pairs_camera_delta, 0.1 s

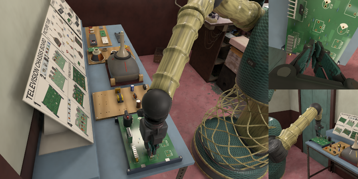R 60 215 672, -2 76 65, 97 -15 21, 5. Camera 658, 2 -76 -65

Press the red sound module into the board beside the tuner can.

position x=+0 y=-1 z=+0 rotation rx=+0.0 ry=+0.0 rz=+0.0 grip=-5
